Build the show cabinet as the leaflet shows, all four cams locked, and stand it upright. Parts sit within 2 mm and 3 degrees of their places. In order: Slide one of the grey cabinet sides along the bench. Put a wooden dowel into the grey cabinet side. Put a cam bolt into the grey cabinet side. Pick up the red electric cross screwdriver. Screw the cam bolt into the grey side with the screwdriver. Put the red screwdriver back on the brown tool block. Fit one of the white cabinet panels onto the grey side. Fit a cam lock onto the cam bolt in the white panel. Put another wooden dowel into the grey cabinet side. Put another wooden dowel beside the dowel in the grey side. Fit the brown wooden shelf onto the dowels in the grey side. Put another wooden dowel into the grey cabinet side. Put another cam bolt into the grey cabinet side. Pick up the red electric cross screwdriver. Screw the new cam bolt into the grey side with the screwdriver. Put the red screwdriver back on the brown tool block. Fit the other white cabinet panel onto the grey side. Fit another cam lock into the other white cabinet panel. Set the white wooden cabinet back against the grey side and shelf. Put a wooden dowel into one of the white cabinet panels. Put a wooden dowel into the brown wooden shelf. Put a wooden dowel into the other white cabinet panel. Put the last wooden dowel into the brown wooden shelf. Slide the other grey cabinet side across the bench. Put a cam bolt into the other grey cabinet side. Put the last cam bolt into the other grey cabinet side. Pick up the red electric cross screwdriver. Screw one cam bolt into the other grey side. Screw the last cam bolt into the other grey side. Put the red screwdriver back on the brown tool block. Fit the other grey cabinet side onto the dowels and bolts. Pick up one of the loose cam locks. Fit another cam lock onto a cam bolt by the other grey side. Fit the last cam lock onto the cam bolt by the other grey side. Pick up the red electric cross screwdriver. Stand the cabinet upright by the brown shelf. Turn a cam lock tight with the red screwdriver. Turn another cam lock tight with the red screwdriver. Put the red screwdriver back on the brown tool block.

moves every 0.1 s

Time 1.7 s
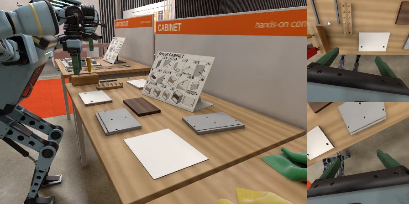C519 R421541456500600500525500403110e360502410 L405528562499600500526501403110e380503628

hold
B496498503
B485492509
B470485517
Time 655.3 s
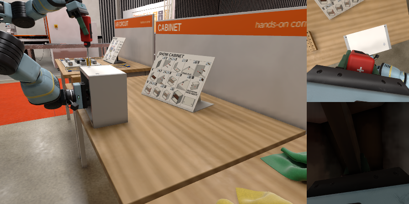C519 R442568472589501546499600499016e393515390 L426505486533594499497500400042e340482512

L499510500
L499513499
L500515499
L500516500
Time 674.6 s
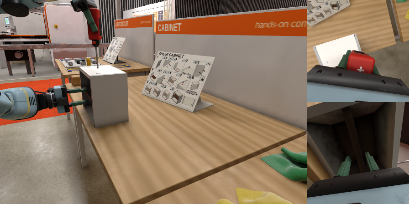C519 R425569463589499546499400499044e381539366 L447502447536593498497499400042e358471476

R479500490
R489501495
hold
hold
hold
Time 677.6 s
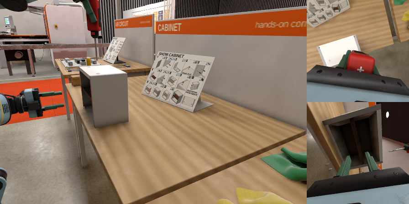C519 R402569451589499546499400499044e374544356 L446494447536593498497499400042e358466474

L500499500 B500504500
B500508500
B500512500
B500515500
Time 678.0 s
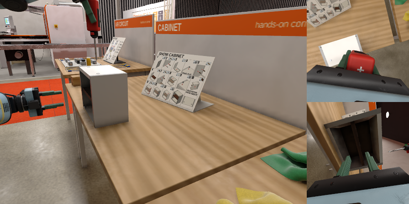C519 R400569455589499546499400499044e373544359 L445494450536593498497499400042e357466476

B500519500
B500523500
B500526500
B501529499
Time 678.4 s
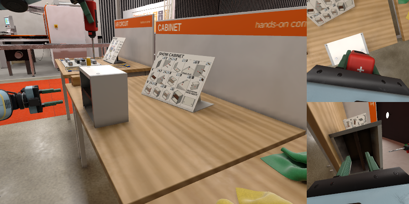C519 R395569464589499546499400499044e368544367 L440494459536593498497499400042e352466485

B501531499
B500534500
B500535500
B500537500
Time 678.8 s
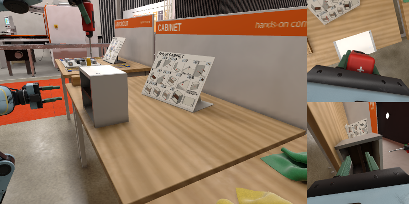C519 R390569475589499546499400499044e362544380 L434494471536593498497499400042e346466497

B500538500
B501539499
B501539499
B500538500
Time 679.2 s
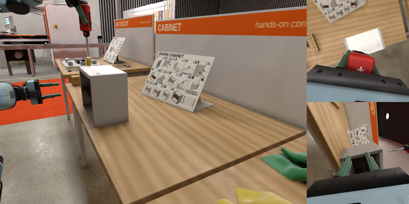C519 R381569491589499546499400499044e354544394 L426494487536593498497499400042e338466512

B500537500
B500537500
B500536499
B501533500
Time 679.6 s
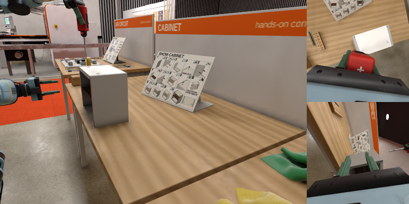C519 R374569505589499546499400499044e346544408 L418494501536593498496499400042e331466526

B501531500
B500528500
B500526499
B500522500
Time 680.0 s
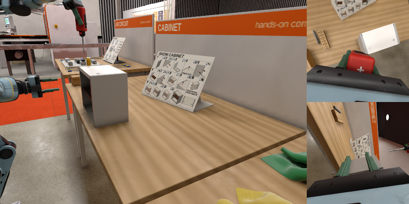C519 R368569516589499546499400499044e341544419 L413494511536593498496499400042e325466537

B500519500
B500515500
B500511500
B500507500
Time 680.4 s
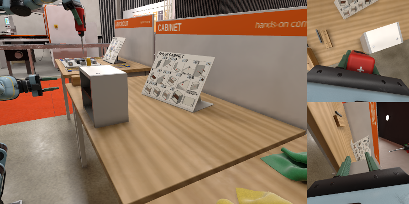C519 R366569521589499546499400499044e338544425 L410494517536593498496499400042e322466543

B500504500
hold
hold
R504498494501501503500 L497502506500499500500
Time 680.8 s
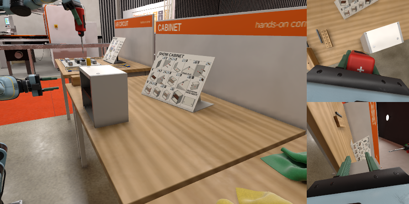C519 R365569521589499546500400499044e337544426 L410494517536593498497499400042e321466544

R509496486502502507500 L493506515499497500500
R516493475504505513500 L487512529498495500500
R522490465507507519500 L481516539498494500500
R526489458508508522500e514489459 L478519546498492500500
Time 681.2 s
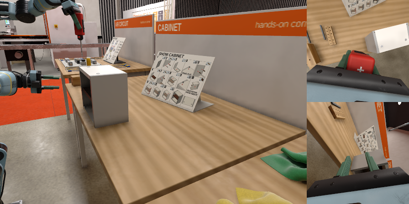C519 R373566509590517539522403491044e340543416 L403500530536593499504497400042e318474557

R527489455508508523500e515485458 L478520548498492500500
R527488455508508524500e514482458 L477521548499492500500
R526488455508508524500e513479459 L477521548499492500500
R526487456508509524500e513476460 L477521549499491500500
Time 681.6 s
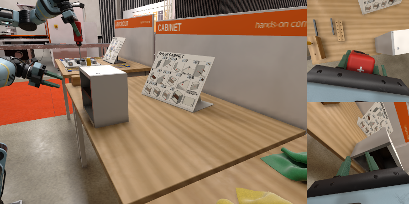C519 R385561490584545532553419476044e347535398 L393509551537593501517495402042e308485576

R526487456508509524500e513472461 L478520549499491501500
R525488456508508524500e512467460 L478520548499492501500
R525488456507508524500 L477521548500492500500
R524487457507508524500 L477521548501492500500
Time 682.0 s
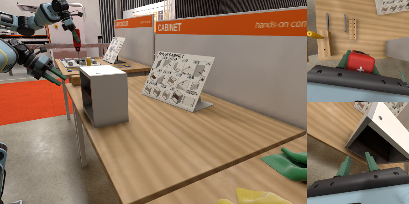C519 R397555471567569528573445460044e352522380 L383518572536593506529495404042e296493588

R523487457508508524500 L477520548501492501500e470509524
R523487457508508525500 L477520548501492501500e470507522
R523486457508508525500 L477521548501492500500e470507519
R522485459508508523500 L477520549502492500500
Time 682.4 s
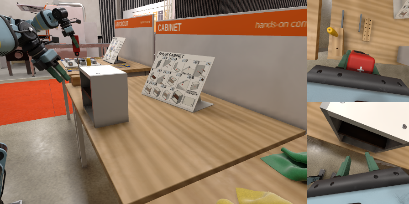C519 R408549452543585530581479446044e354504366 L373528592535593511540496408042e282497598

R519486463507508521500 L477520549502492501500
R514490473505505517500 L478520547502492501500
R509494484504503511500 L480518543502493501500
R504497493 L484513532502495501500
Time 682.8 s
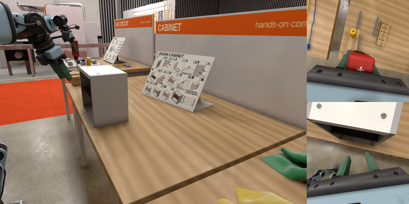C519 R413545443527590534580499440044e353495361 L365535610532593517549499413042e272499602

L490507521502497500500
R499500499 L496502509
hold
hold
hold
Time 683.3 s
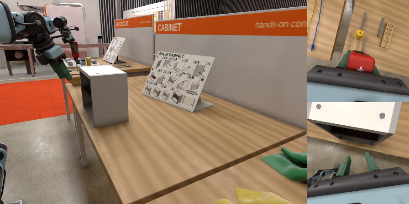C519 R413545442526590534580500440044e353495361 L362538615531593519551501414042e269500603

hold
L500505501
L501512503
L501517503
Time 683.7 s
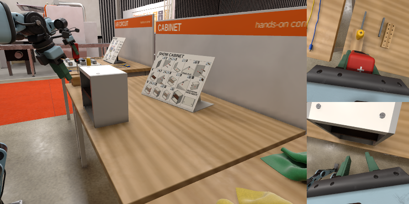C519 R413545442526590534580500440044e353495361 L363541616531593519551500414042e269500603

L501518502
L500521501
L499525501
L500528500
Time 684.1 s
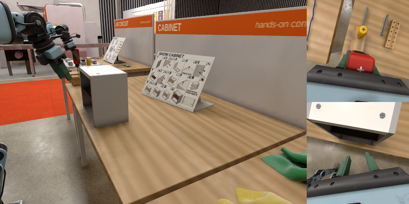C519 R413545442526590534580500440044e353495361 L363550617531593519551500414042e268504601

L500527500e499508497
L500521499e499505498
L500513500
L500505500
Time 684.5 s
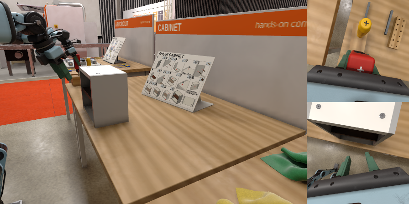C519 R413545442526590534580500440044e353495361 L363560617531593519551500414042e268507600

hold
R500501500500500501500
hold
hold
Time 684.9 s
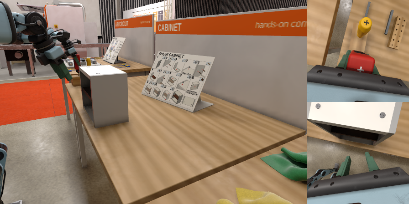C519 R413545442526591534580500440044e353495361 L363560617531593519551500414042e268507600

L499500500499500500524
hold
hold
hold
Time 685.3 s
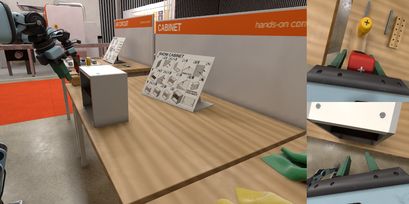C519 R413545442526590534580500440044e353495361 L363560617532593518551500414066e268507600

L500499499
L497491498
L494482497
L490470494
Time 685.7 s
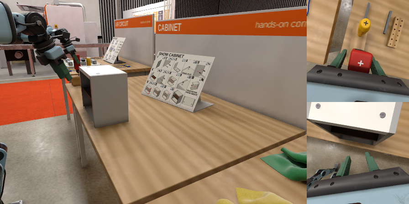C519 R413545442526590534580500440044e353495361 L361555616531593518551500414066e267506601

L487461491
L485455491
L485457492
L488466493500500500500
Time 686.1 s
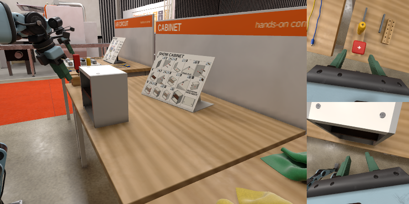C519 R413545442526590534580500440044e353495361 L355537612532593519551500414066e262501605

L492476495
L496487498
hold
hold
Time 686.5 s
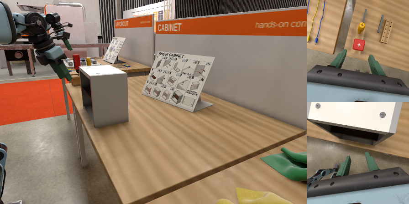C519 R413545442526591534580500440044e353495361 L353532611532593519551500414066e261499607

hold
hold
hold
hold
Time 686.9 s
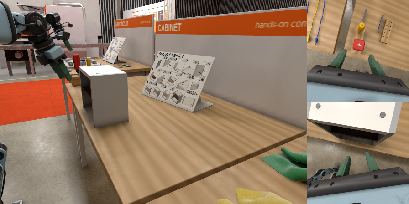C519 R413545442526590534580500440044e353495361 L353532611532593519551500414066e261499606

hold
hold
hold
hold
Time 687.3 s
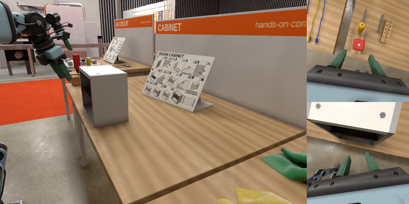C519 R413545442526590534580500440044e353495361 L353532611532593519551500414066e261499606

done
